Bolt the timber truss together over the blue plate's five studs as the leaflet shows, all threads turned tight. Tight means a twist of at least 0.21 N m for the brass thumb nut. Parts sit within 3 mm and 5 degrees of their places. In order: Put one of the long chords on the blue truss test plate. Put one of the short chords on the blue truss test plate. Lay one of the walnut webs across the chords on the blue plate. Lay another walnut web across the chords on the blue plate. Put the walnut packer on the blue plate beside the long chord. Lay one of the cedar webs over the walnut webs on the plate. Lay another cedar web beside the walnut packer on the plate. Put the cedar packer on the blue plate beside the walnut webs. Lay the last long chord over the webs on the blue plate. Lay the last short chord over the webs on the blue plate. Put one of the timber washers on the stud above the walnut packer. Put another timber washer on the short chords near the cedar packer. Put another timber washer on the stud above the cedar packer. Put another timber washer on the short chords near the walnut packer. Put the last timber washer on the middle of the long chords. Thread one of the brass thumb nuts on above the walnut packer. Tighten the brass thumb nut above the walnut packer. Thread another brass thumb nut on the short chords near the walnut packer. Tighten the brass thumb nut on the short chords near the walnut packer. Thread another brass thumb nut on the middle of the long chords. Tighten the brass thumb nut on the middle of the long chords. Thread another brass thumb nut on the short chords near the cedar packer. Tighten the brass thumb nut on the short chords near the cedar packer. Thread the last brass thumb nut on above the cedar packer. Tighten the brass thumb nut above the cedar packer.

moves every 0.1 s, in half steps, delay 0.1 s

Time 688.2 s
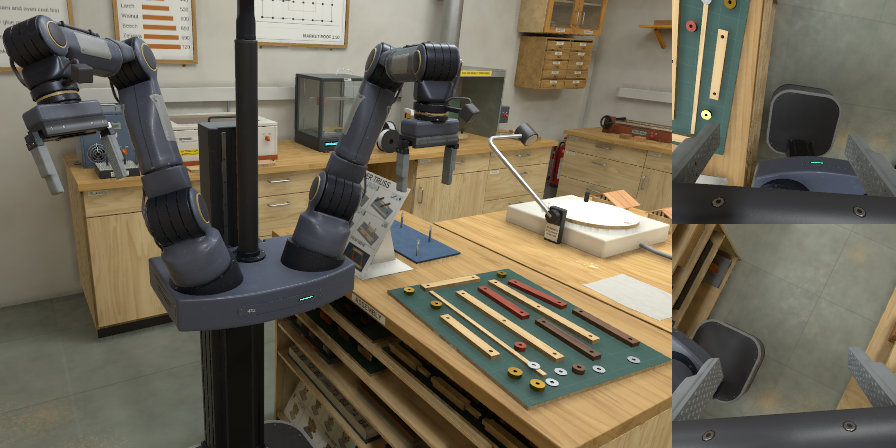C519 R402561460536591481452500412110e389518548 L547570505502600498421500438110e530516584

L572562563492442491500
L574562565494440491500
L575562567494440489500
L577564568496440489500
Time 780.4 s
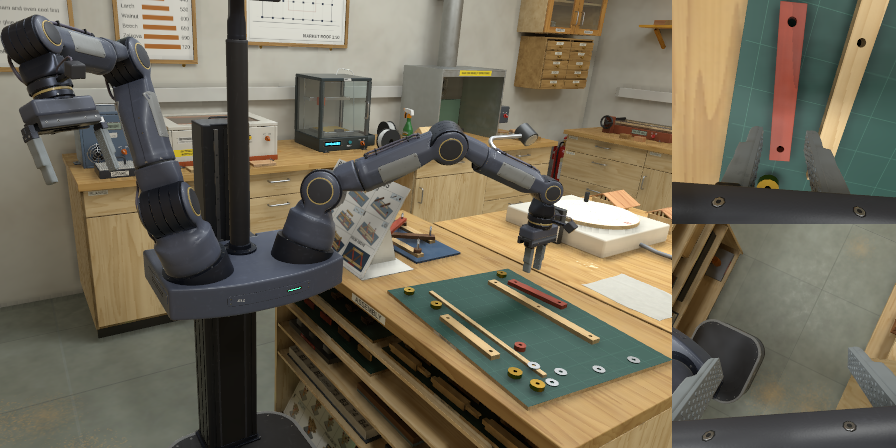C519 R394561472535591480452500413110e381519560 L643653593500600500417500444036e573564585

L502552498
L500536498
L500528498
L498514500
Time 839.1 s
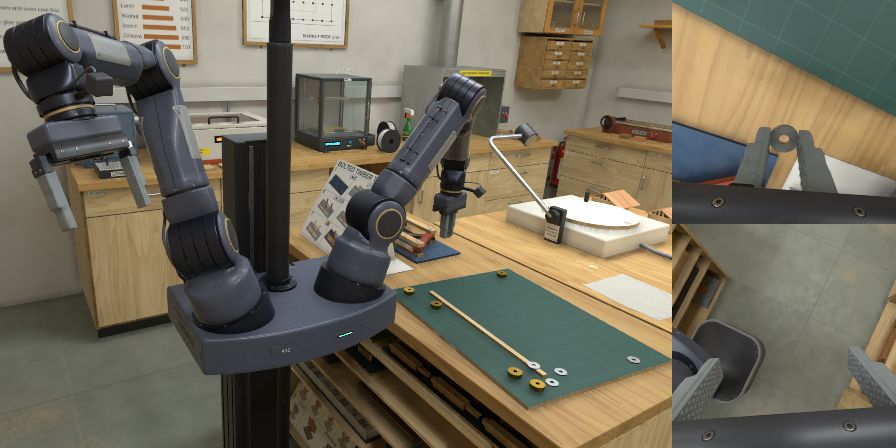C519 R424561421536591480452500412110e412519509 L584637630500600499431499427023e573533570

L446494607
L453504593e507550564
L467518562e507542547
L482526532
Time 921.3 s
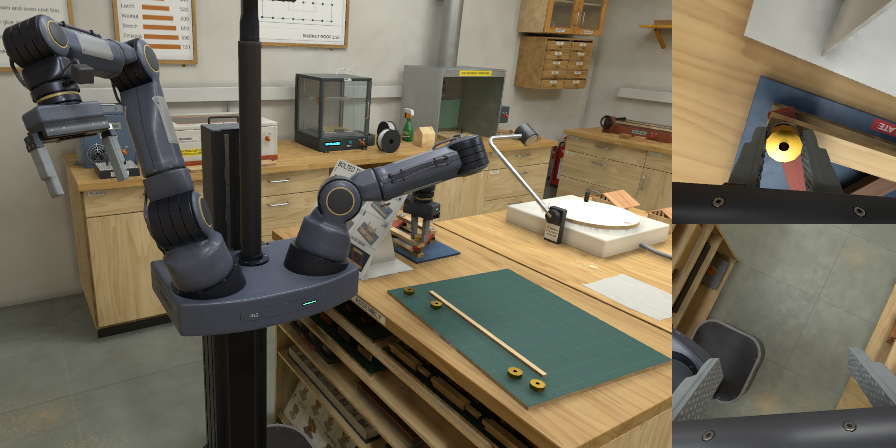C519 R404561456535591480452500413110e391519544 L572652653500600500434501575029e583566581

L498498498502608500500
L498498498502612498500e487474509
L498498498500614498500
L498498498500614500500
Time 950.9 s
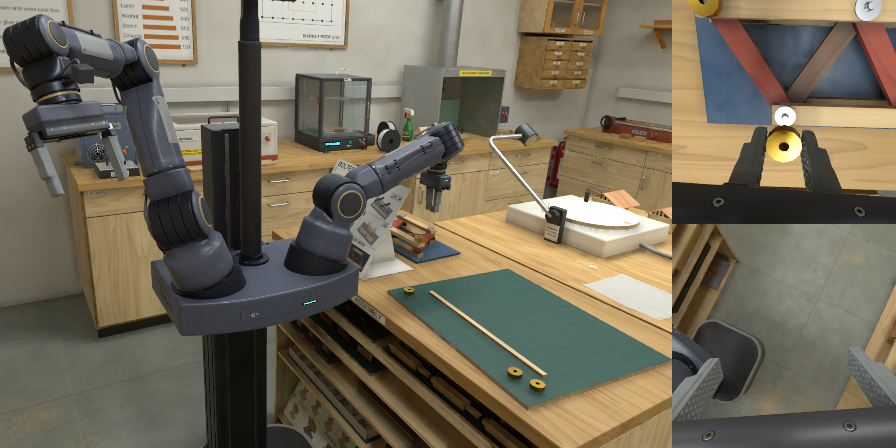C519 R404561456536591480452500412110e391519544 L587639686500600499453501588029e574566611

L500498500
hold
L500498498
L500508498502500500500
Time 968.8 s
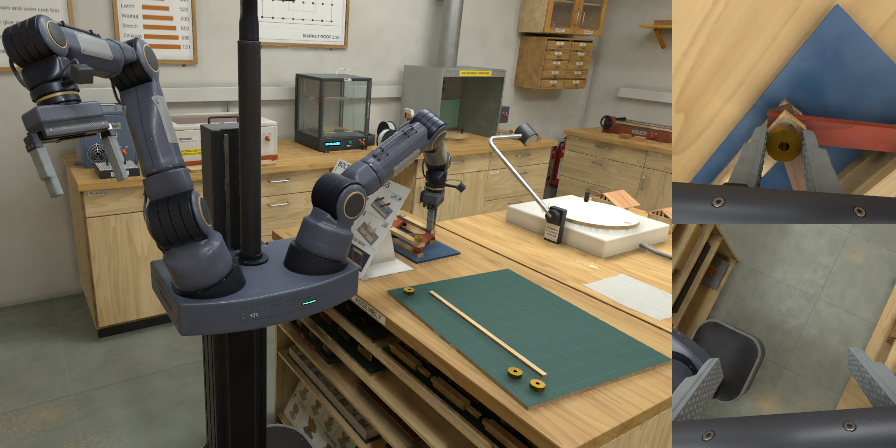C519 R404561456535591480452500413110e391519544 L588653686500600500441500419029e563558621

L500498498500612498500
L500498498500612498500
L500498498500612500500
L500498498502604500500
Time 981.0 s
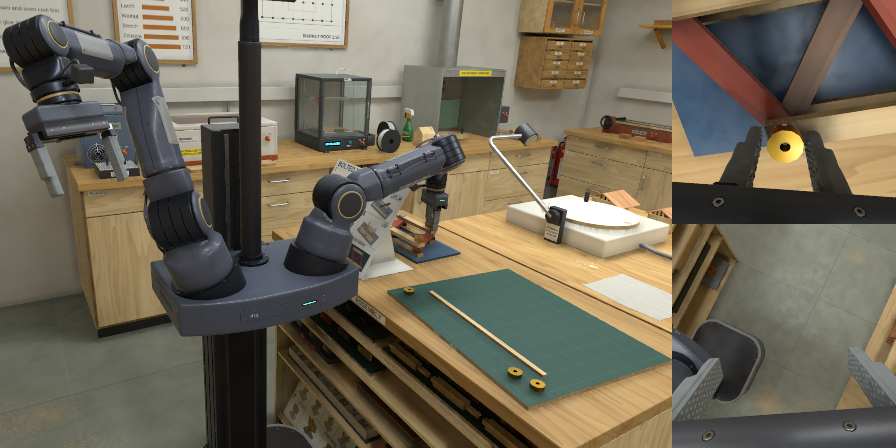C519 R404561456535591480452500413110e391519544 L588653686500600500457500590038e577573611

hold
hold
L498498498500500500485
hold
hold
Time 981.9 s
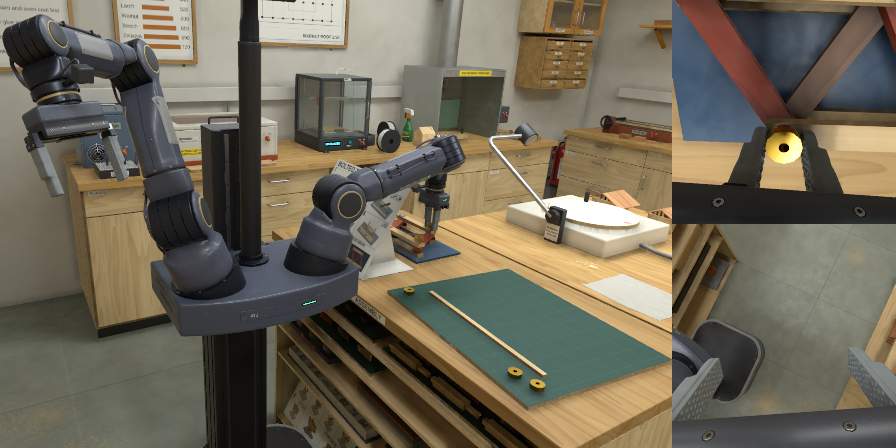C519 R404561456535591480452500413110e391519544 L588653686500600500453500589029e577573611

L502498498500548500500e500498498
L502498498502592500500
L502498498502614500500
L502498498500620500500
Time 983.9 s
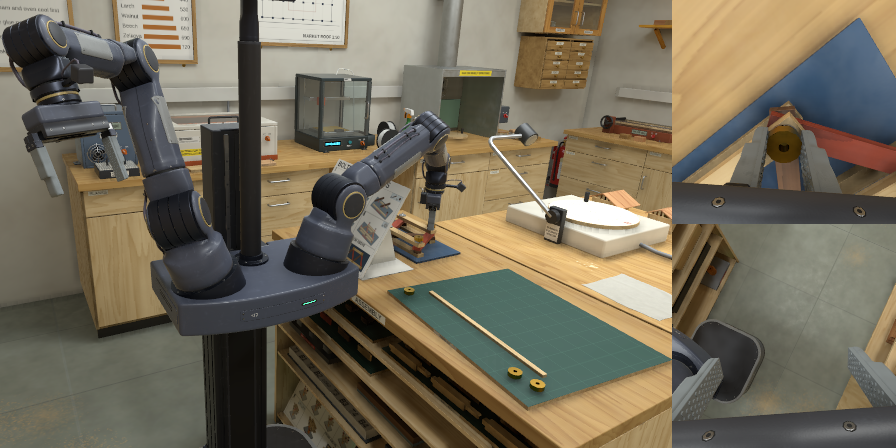C519 R404561456535591480452500413110e391519544 L588653686500600500457500410028e565559620

L499498496502618500500
L500498498500610500490
L498498498500572500490
hold
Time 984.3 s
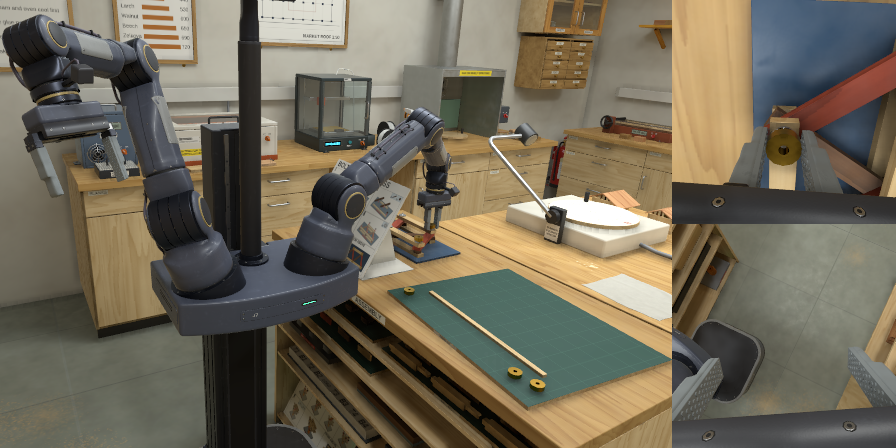C519 R404561456535591480452500413110e391519544 L588653686500600500408500462028e562557622

L500498500
hold
L500498500500502500504
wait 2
L500498500500500500513
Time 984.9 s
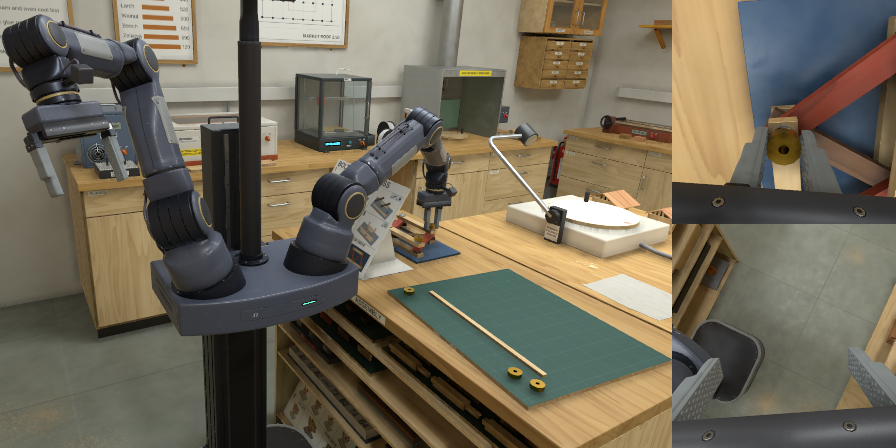C519 R404561456535591480452500413110e391519544 L588653686500600500407500463027e562557622

hold
hold
L498498498
L497484496
L497462496
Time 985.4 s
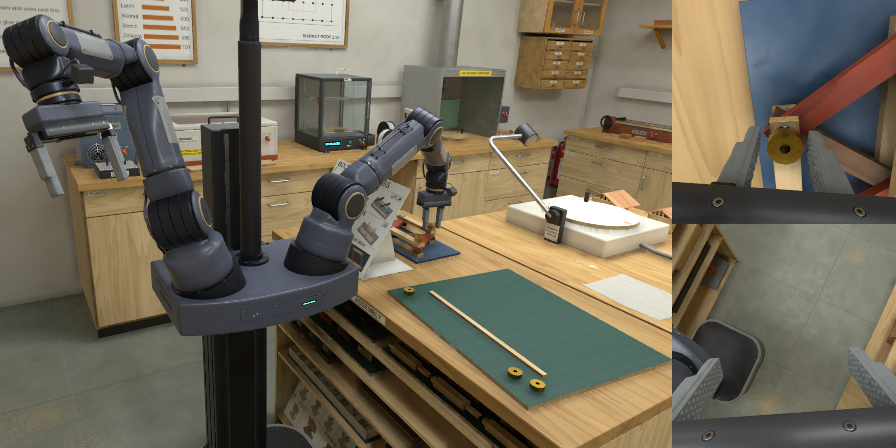C519 R404561456535591480452500413110e391519544 L588653686500600500407500463040e561556622

L500452471502498500500
L503462426502494500500
L507480391500490500500
L507492374500486500500
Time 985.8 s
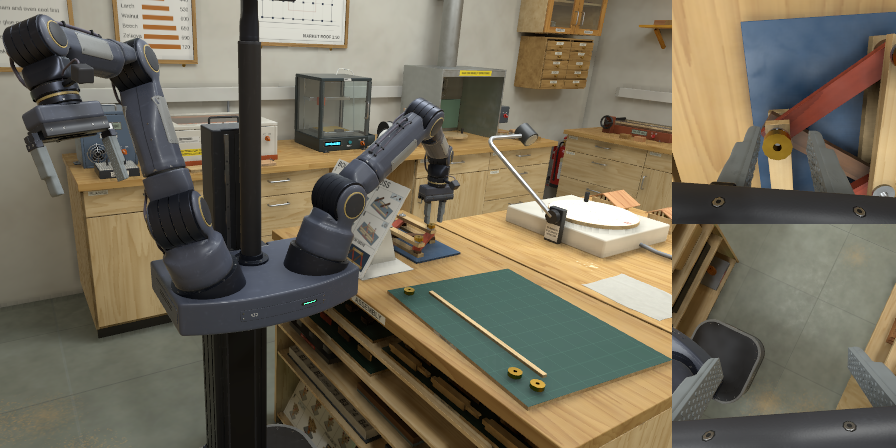C519 R404561456535591480452500413110e391519544 L589645675500600501408501460040e560545612

L507498372500486500500
L505498373498488500500
L506498368498488500500
L507498370500486500500
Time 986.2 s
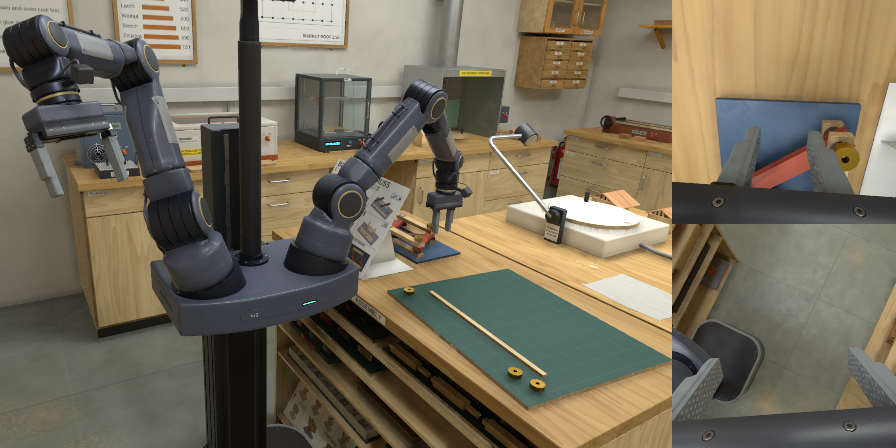C519 R404561456535591480452500413110e391519544 L590645648501600501413501451040e556533598

L507498372500486500500
L507500372498488500500
L507500370498488500500
L505498374498486502500
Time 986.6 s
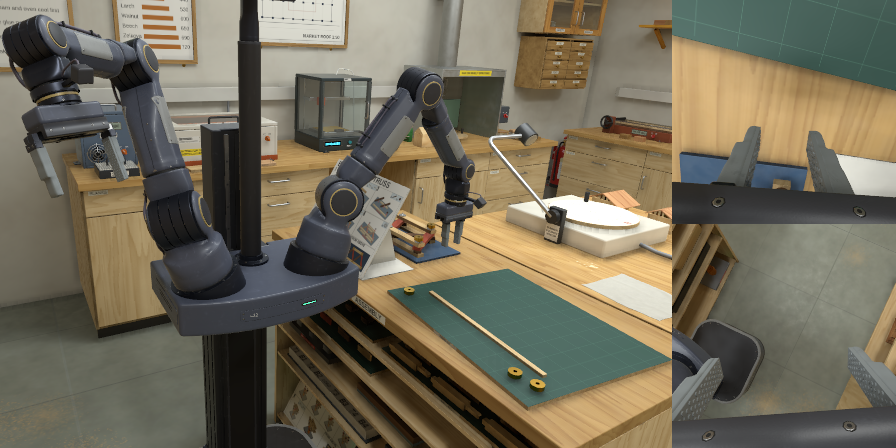C519 R404561456535591480452500413110e391519544 L592645620501600501418501443040e550526588

L507498370498486502500
L507500374500486500500e491490463
L507500370500486500500e494492460
L507500372500486500500
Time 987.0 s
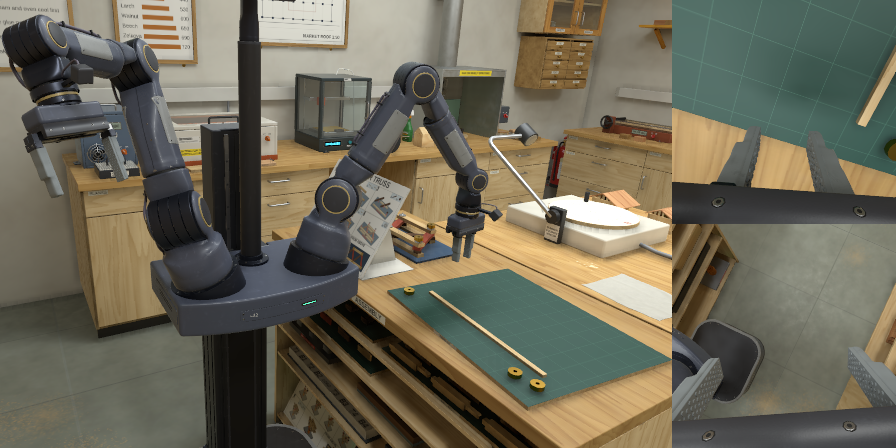C519 R404561456535591480452500413110e391519544 L594645592500600501424501435040e548524580

L507498374498486500500
L507498372498486500500
L505500374500488500500
L507500372500488500500
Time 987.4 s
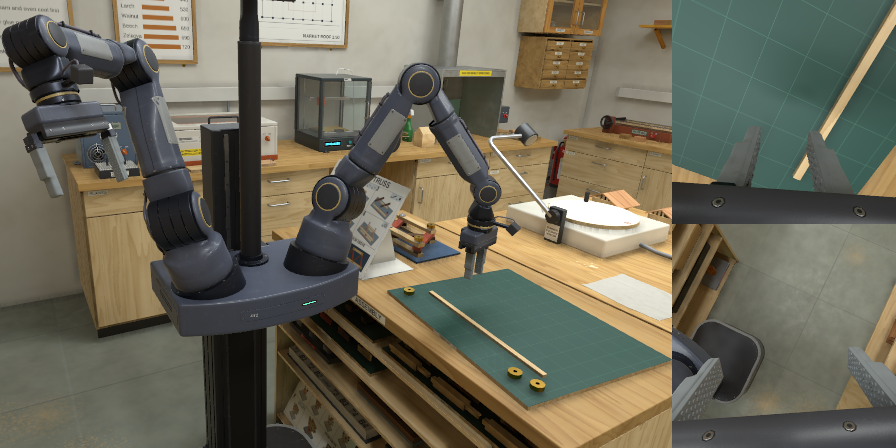C519 R404561456535591480452500413110e391519544 L596645564500600501431501428040e549525570

L508498376498486500500
L507498372498486498500
L505500371498486498500
L507500370500486500500
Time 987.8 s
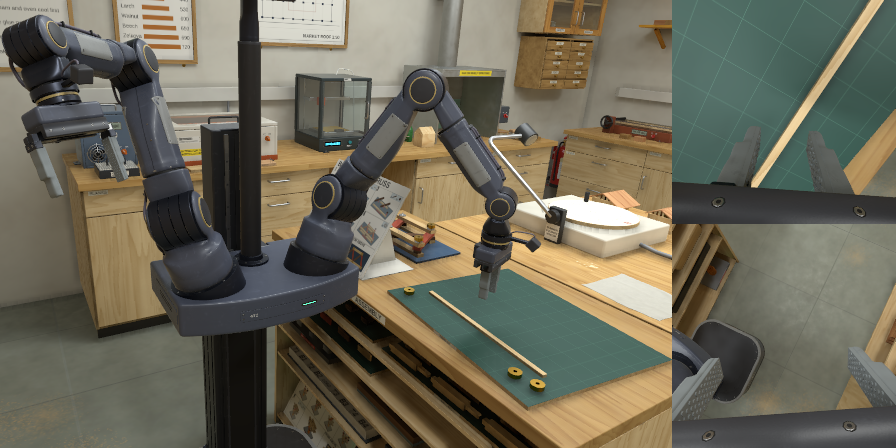C519 R404561455535591480452500413110e391519544 L598645537500600501438501421040e551528557

L507498374500488500500
L507498372498488500500
L506500378498488500500
L506500387500488500500
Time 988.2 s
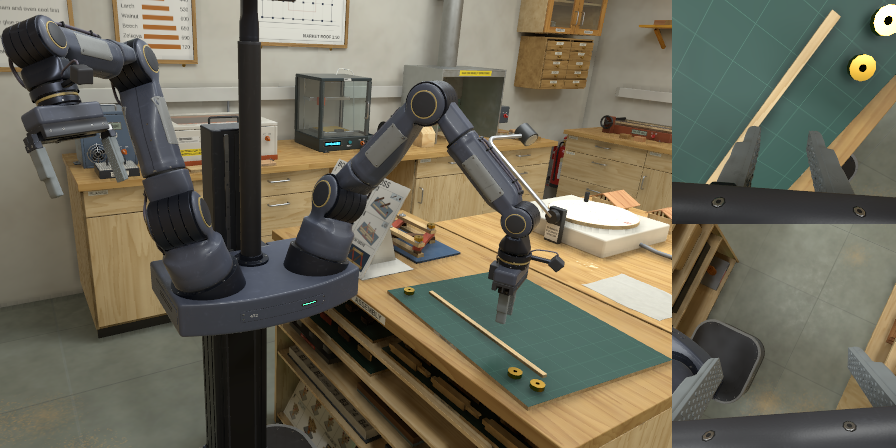C519 R404561455535591480452500413110e391519544 L600645509500600501447501415040e552535540

L503498405500490498500
L503498434498492498500e493526456
L503498463
L501498485
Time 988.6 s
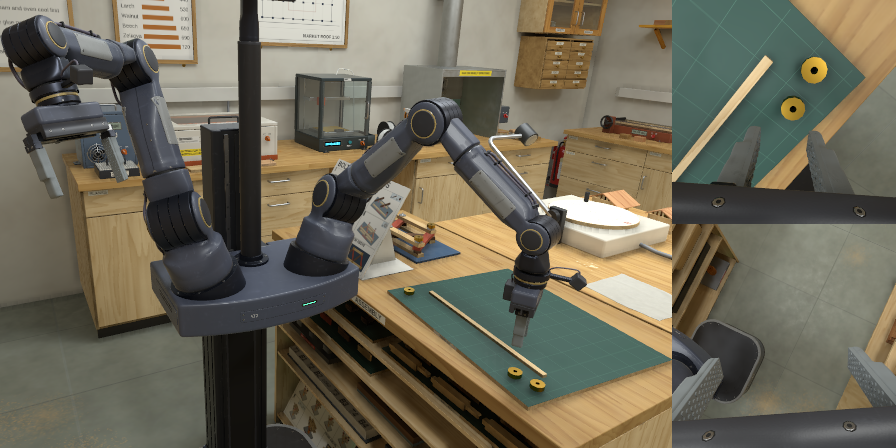C519 R404561455535591480452500413110e391519544 L601645490500600501453501412040e551541530

hold
hold
hold
hold
L499500506
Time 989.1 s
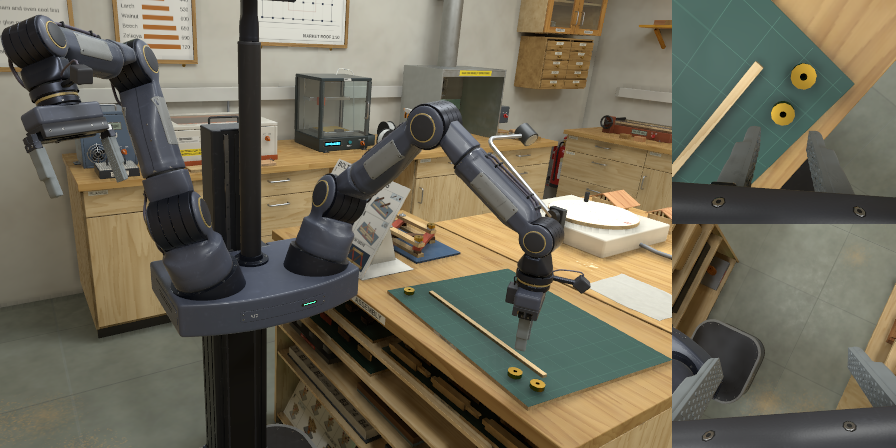C519 R404561455535591480452500413110e391519544 L601645489500600500453501412040e551541530

hold
hold
hold
L498524502
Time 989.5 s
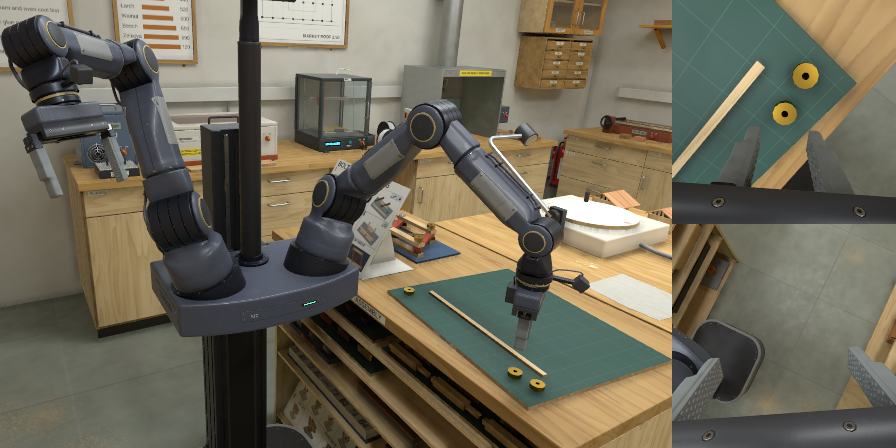C519 R404561455535591480452500413110e391519544 L601645490500600500453500412040e551541530

L498552502
L496574503
L496576501
L496562503
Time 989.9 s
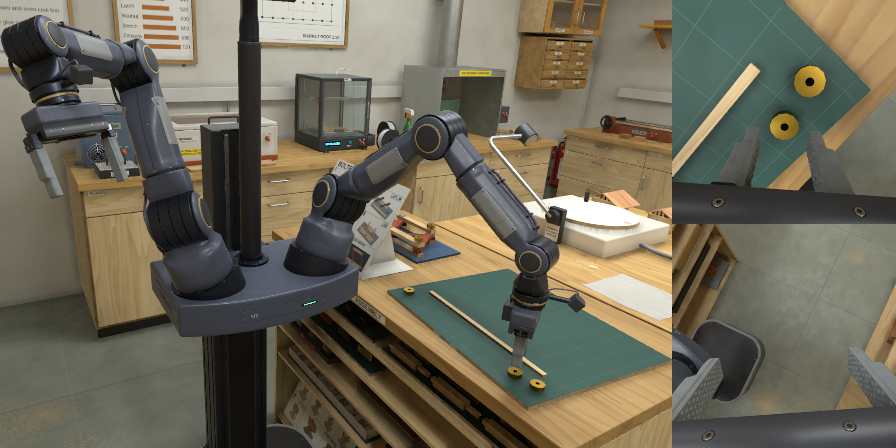C519 R404561455535591480452500413110e391519544 L600660490500600501453501412040e555548526

L498540502
L498520502
hold
hold
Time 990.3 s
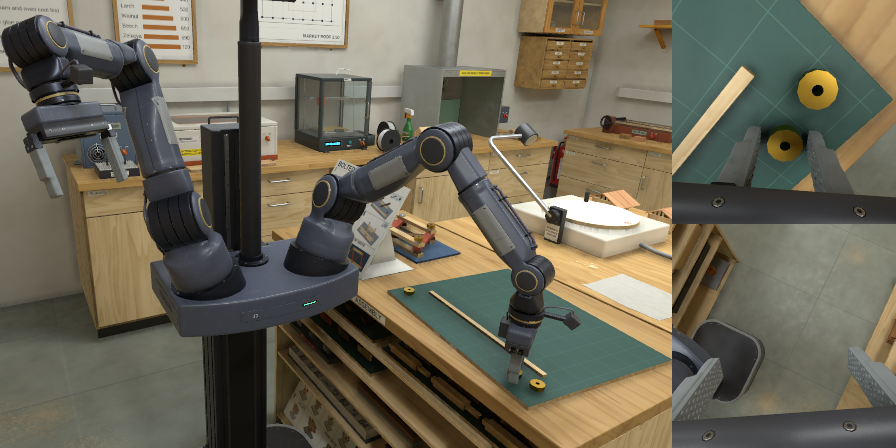C519 R404561455535591480452500413110e391519544 L600665490500600500453501412040e557551525

hold
hold
L500498502500500500477
hold
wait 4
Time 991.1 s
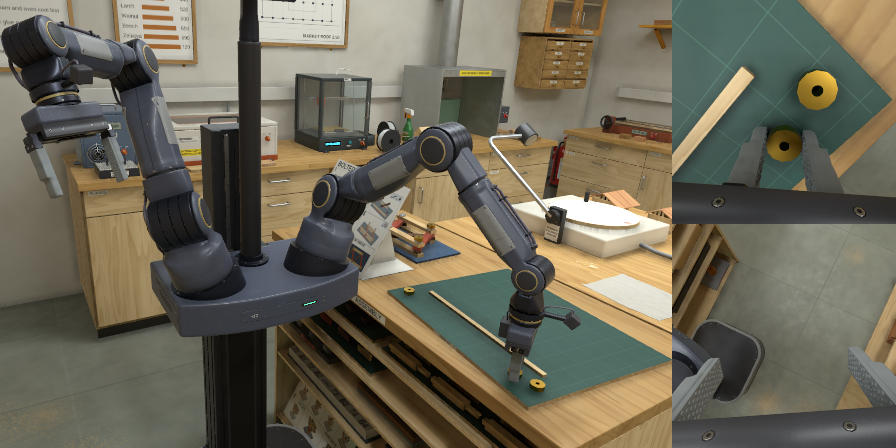C519 R404561455535591480452500413110e391519544 L600665490500600500453501412029e557551525

L498486502
L498462502
L497440515500488500500
L492428542500466500500
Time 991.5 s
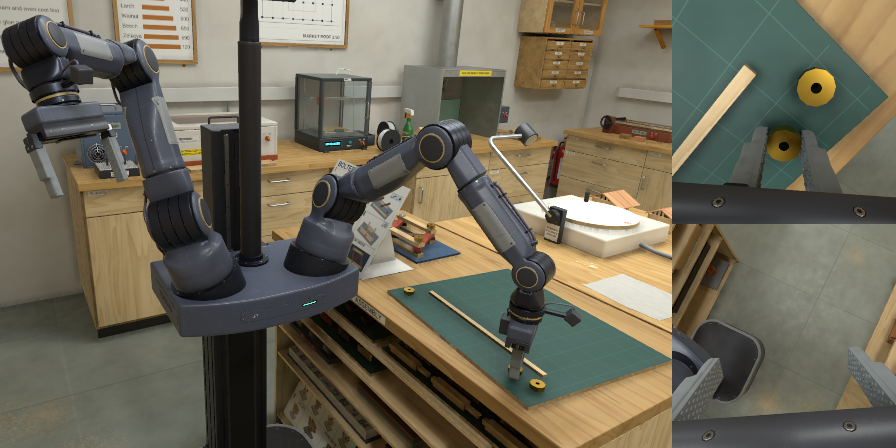C519 R404561455535591480452500413110e391519544 L600660490501600500453500412028e554547527

L488436572500444500500
L484454593500428502500
L482470602500420502500
L482474604500416500500
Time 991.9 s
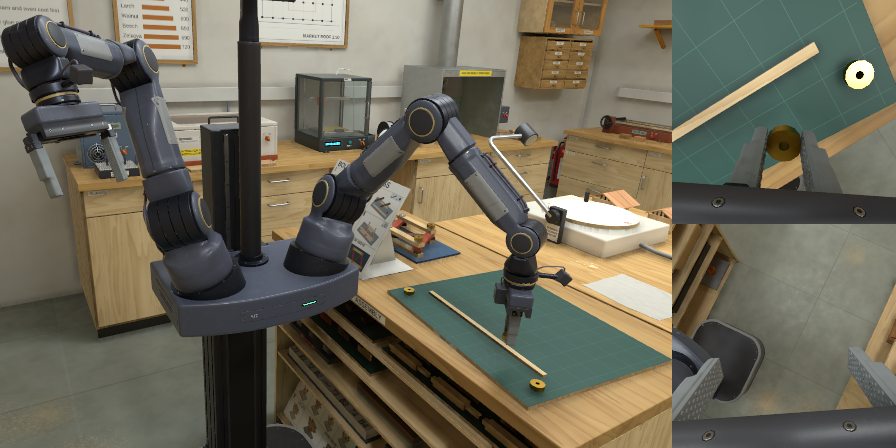C519 R404561455535591480452500413110e391519544 L598648506500600500496500400028e548534537

L484472603500416500500
L482472604500418500500
L484472601502418500500
L482472604502418502500
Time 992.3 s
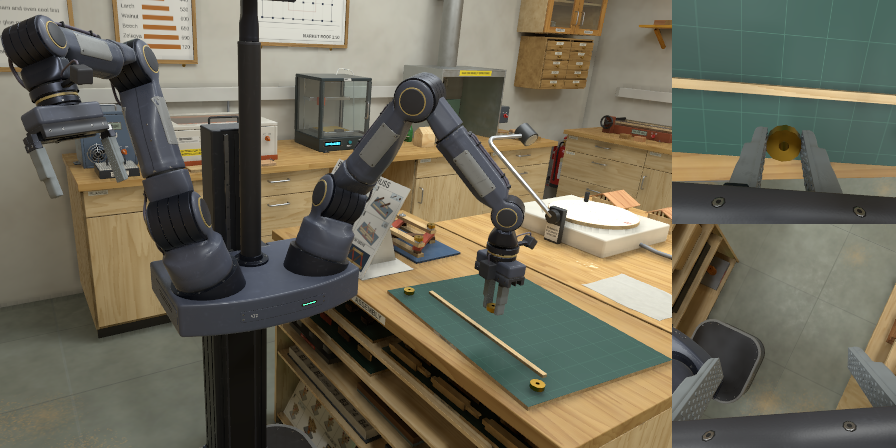C519 R404561455535591480452500413110e391519544 L594643528500600500555500417028e542526546

L482472604500418502500e474474534
L484474601500418500500
L484474603502416500500
L484474603502418500500
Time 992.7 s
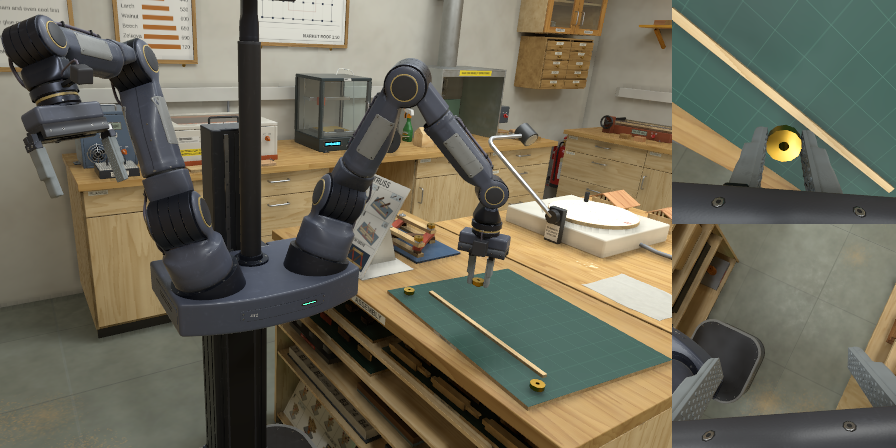C519 R404561455535591480452500413110e391519544 L590637550500600500594500465028e537520554

L484472601500420500500
L482472602500418500500
L482474602502418502500
L484474601502418502500
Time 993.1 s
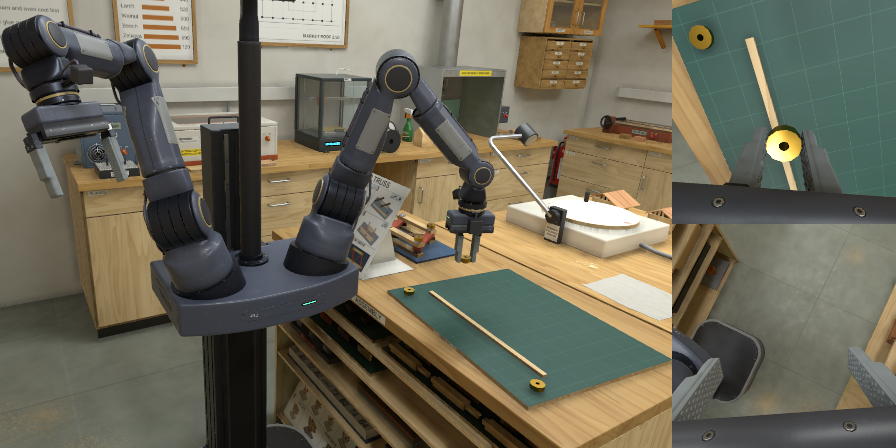C519 R404561455535591480452500413110e391519544 L586631572500600499597500526028e532517560

L486472601502418500500
L484472603500418500500
L484474601500420500500
L484474603502418500500
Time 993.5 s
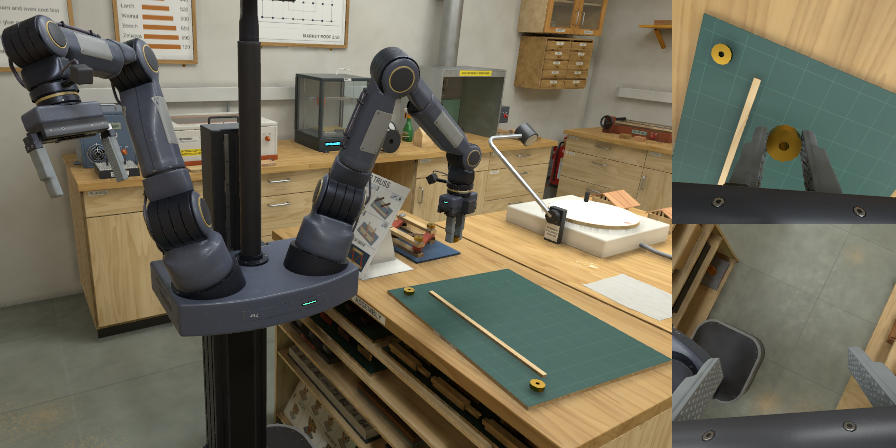C519 R404561455535591480452500413110e391519544 L583626594500600500563500578028e534518560

L483474599502420502500
L484472601500420502500e530508527
L484472603500418500500
L484474601500420500500
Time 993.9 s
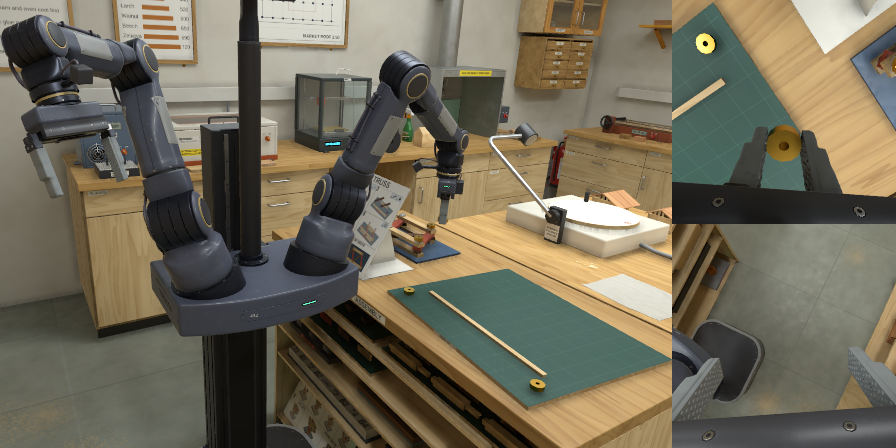C519 R404561455536591480452500412110e391519544 L579620616500600500506500600028e540520565

L482478593502428500500
L483484587502438500500e506500560
L483490579502448500500
L479494578500456500500e530518539
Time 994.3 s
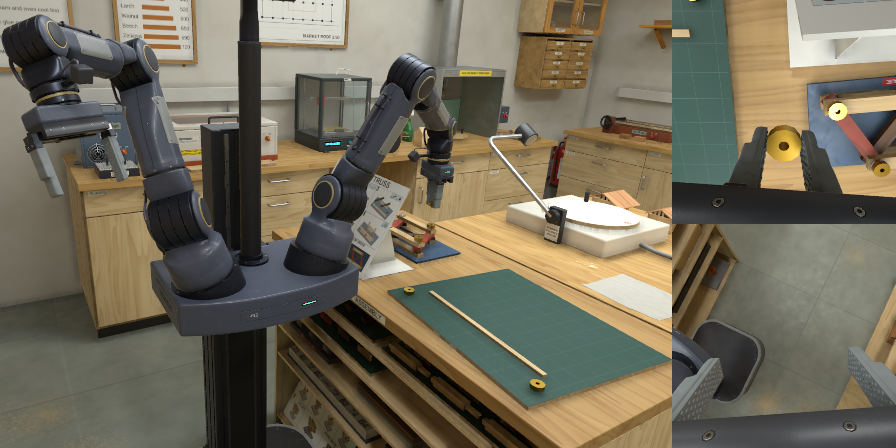C519 R404561456536591480452500412110e391519544 L576616636500600500456500590028e543521577

L473504577500466500500e564540522
L471512577502474500500e582554520
L466520582502480500500e579562537
L458530594502488500500e562562565
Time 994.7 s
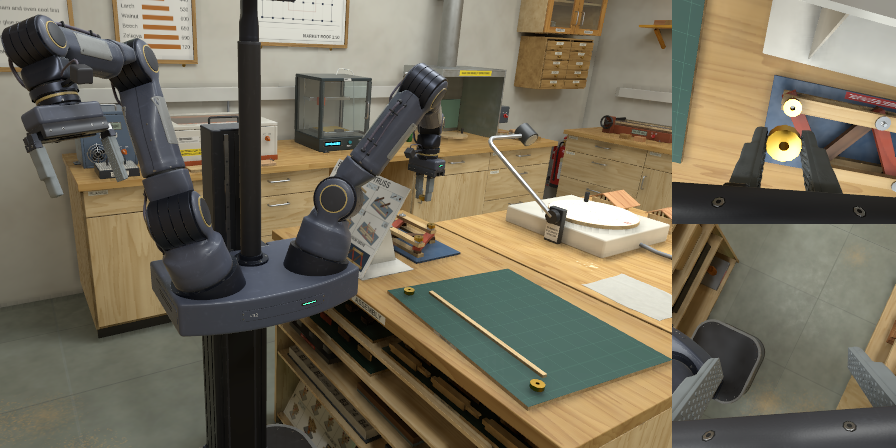C519 R404561456536591480452500413110e391519544 L570617653500600500436500576028e559532583

L449538600502494500500e540560586
L442542606e524558597
L443548603e514562601
L447552594
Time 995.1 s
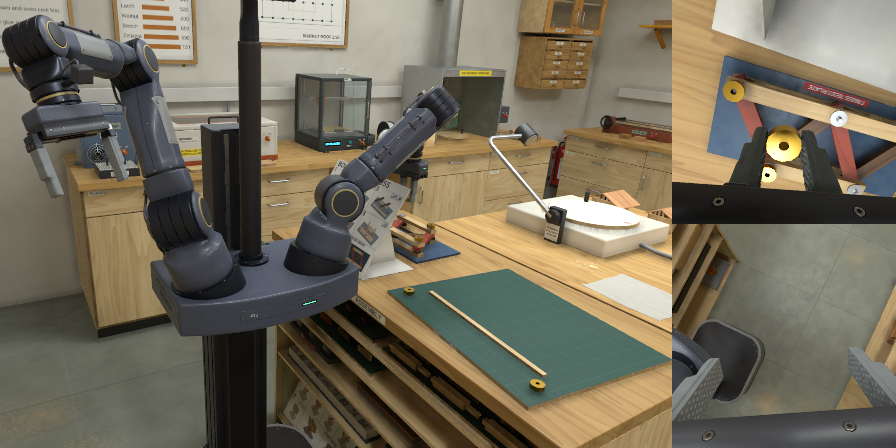C519 R404561456536591480452500412110e391519544 L559626674500600499432500574028e565545603

L458554576502500500500
L475548546
L487536519
L495516505
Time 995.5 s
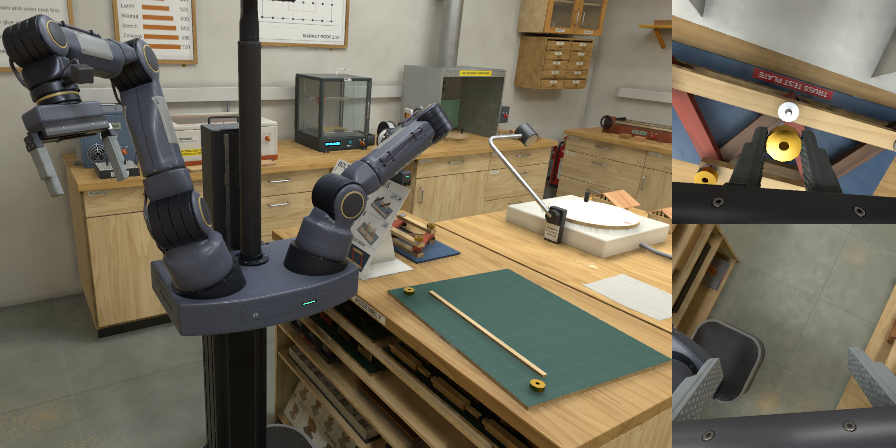C519 R404561456536591480452500413110e391519544 L552638688500600499432500574028e566555615

hold
hold
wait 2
L499496496
L499496494
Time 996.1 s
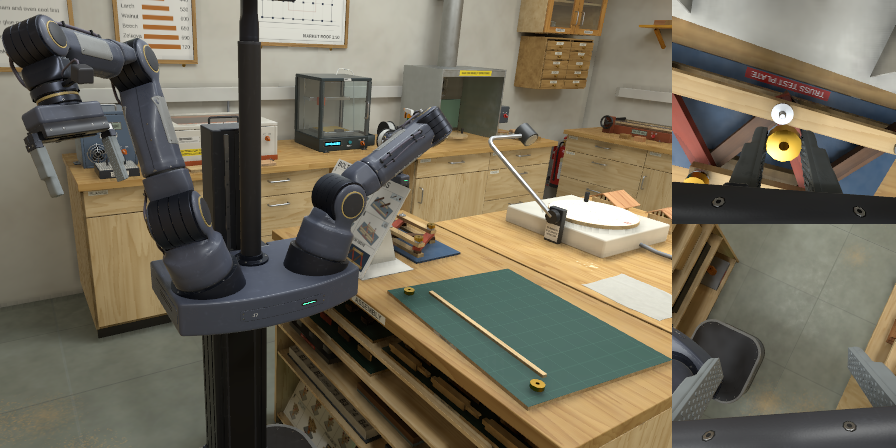C519 R404561456535591480452500413110e391519544 L552639688500600500432500574028e566555615

hold
hold
L500516498
L499534496
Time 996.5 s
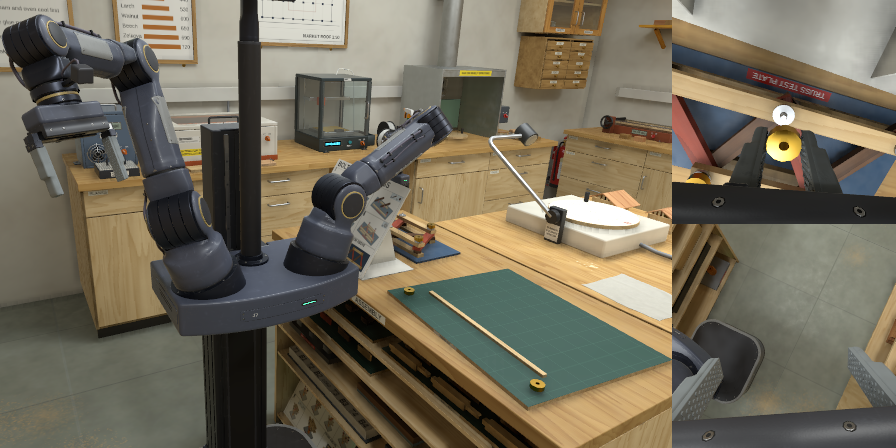C519 R404561456535591480452500413110e391519544 L552639688500600500432500574028e566556615

L499544496
L500540498
L498532498
L498522498
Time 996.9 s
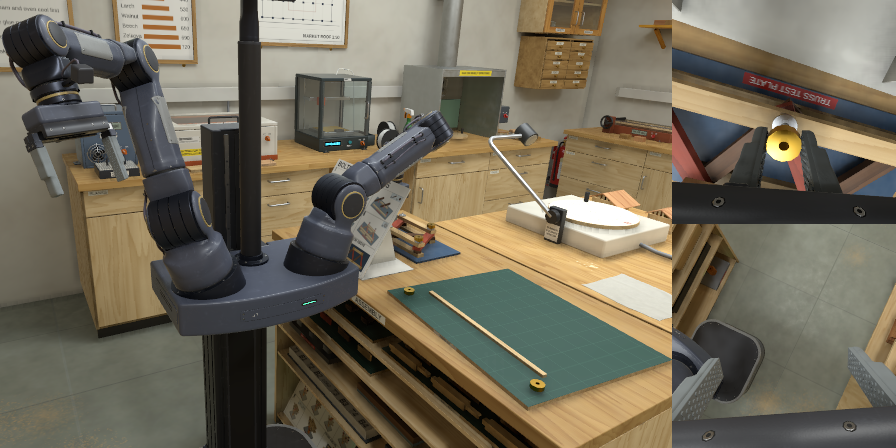C519 R404561456535591480452500413110e391519544 L552648687500600500433500574028e567560617

L498514500
L500510500
hold
hold
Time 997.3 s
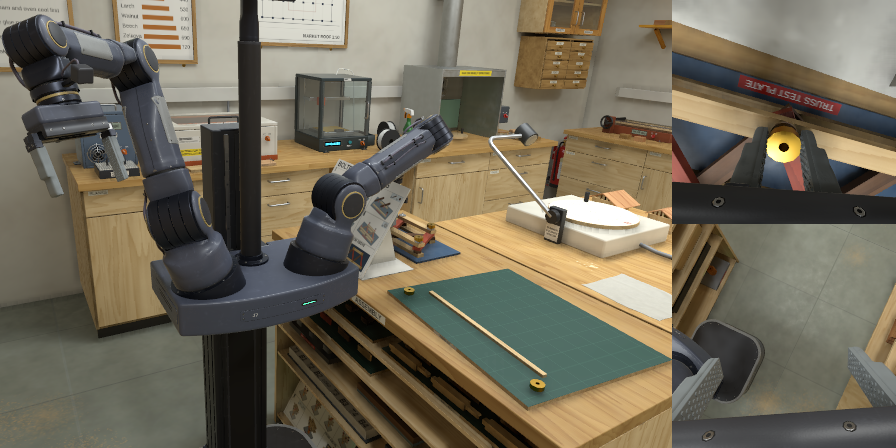C519 R404561456535591480452500413110e391519544 L551651687500600500432500574027e568561618

hold
L500502500500548500500
L500502500500596500500
L500500500500616500500
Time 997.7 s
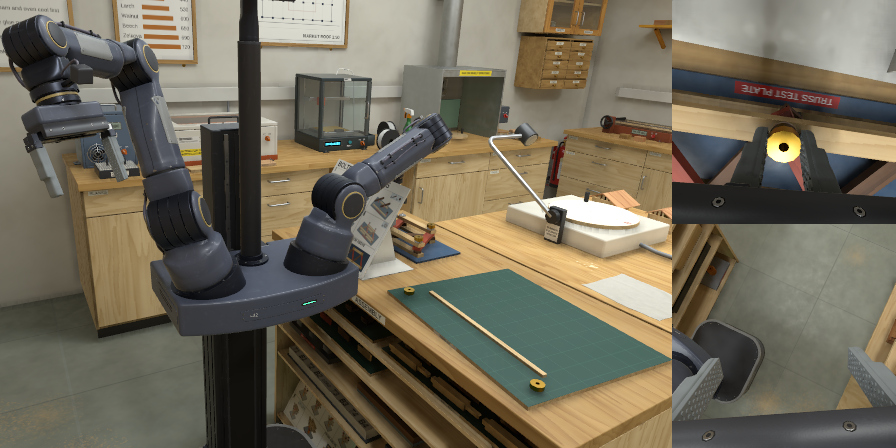C519 R404561456535591480452500413110e391519544 L551651688500600500461500592027e566559618

L500500502500618500500
L500500502500620500500
L500500502502618500500
L502500502502616500500e485488507
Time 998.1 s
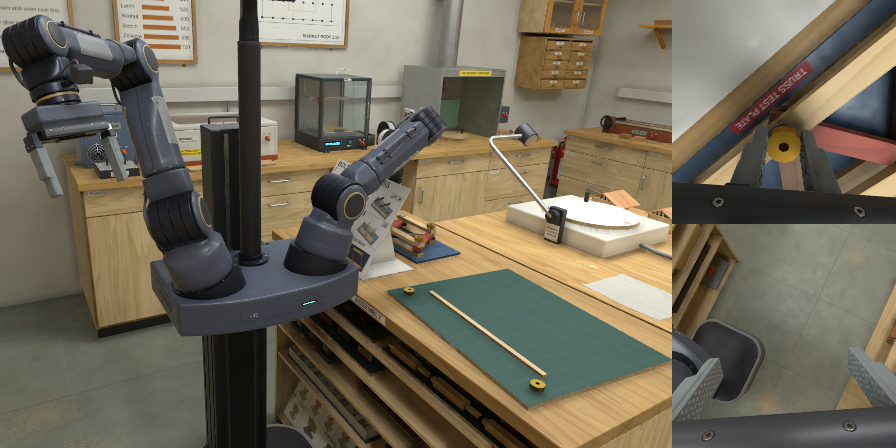C519 R404561456535591480452500413110e391519544 L551651688500600500546500589027e562555620

L502500502500616500500
L502500502500616498500
L502500502502618498500
L504500501502618498500
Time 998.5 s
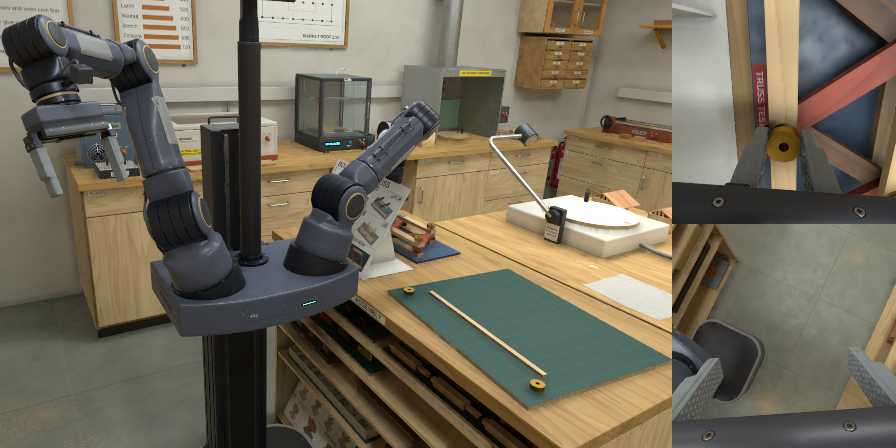C519 R404561456535591480452500413110e391519544 L552651688500600500598500522027e558552622

L504500501502616498500
L504500499502618498500
L504500499502618498500
L504500499502614498500
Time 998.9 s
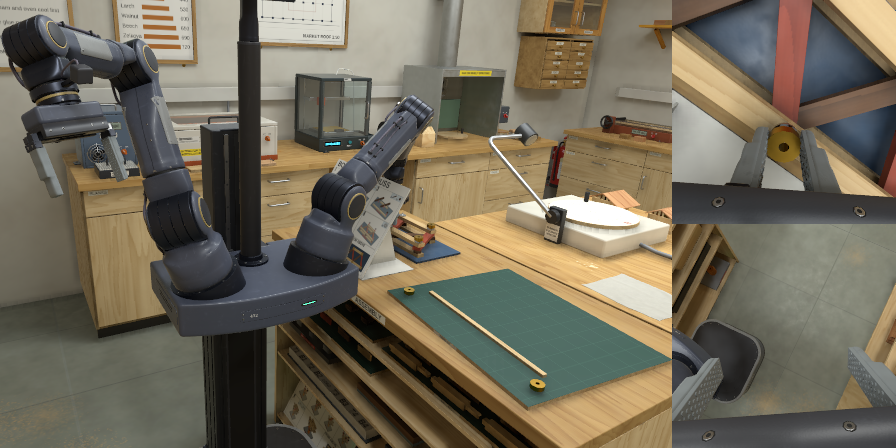C519 R404561456535591480452500413110e391519544 L552651688500600500580500439027e553549623

L504500499500618498500
L504500497500618498500
L504500497502618498500
L504500497500618498500e493494504
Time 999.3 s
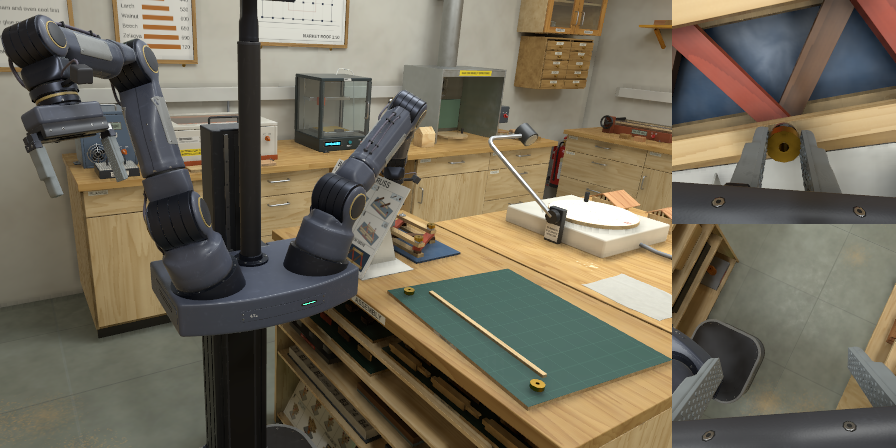C519 R404561456535591480452500413110e391519544 L552651688500600500504500400027e549546625

L504500497500616498500e504502499
L502500498500616498500
L502500498500616498500e498498500
L502500498500614498500
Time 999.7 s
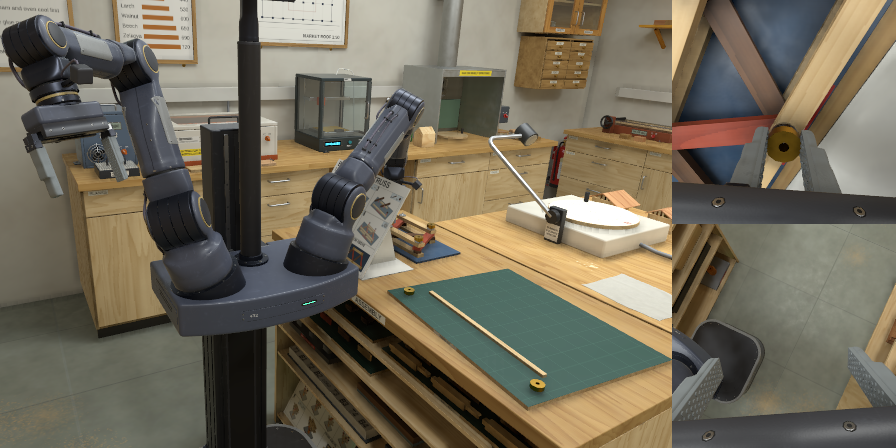C519 R404561456536591480452500413110e391519544 L552651687500600500426500432027e548546625

L502500498500610498500
L502496498500570498500
L502494498
L502492498
